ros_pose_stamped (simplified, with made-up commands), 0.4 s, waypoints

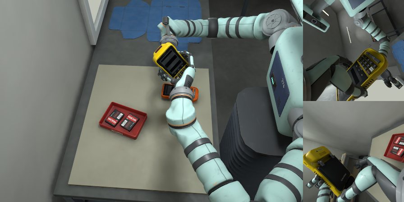R 452 -25 315, -54 80 25, 66 59 -48, 81, tips 13 -11 103, 18 89 104, 4 90 105. L 452 21 369, 54 -81 -24, 66 58 -47, 68, tips 12 0 104, 17 -80 105, 3 -80 105. Base. Camera 465 593 981, 7 -58 -81, -100 -7 -3
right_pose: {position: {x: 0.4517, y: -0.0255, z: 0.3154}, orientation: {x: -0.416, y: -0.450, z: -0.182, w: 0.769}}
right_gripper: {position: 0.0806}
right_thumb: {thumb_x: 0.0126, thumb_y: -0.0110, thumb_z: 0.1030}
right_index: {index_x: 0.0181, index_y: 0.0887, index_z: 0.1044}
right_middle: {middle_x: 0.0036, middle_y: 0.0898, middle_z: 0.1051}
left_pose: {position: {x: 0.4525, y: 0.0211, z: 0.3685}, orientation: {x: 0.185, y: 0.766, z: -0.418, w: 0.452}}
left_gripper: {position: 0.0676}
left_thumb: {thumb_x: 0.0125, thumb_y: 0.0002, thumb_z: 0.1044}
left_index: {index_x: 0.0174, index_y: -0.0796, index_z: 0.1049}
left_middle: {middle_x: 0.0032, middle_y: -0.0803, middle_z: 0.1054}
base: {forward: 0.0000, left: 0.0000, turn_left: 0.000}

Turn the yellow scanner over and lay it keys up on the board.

right_pose: {position: {x: 0.4939, y: -0.0893, z: 0.2964}, orientation: {x: -0.416, y: -0.451, z: -0.183, w: 0.768}}
right_thumb: {thumb_x: 0.0127, thumb_y: -0.0110, thumb_z: 0.1031}
right_index: {index_x: 0.0181, index_y: 0.0887, index_z: 0.1045}
right_middle: {middle_x: 0.0037, middle_y: 0.0900, middle_z: 0.1051}
left_pose: {position: {x: 0.4363, y: 0.0568, z: 0.3261}, orientation: {x: 0.155, y: 0.834, z: -0.358, w: 0.389}}
left_gripper: {position: 0.0529}
left_thumb: {thumb_x: 0.0146, thumb_y: -0.0407, thumb_z: 0.0975}
left_index: {index_x: 0.0167, index_y: -0.0502, index_z: 0.1021}
left_middle: {middle_x: 0.0034, middle_y: -0.0671, middle_z: 0.1044}
base: {forward: 0.0002, left: -0.0001, turn_left: 0.000}
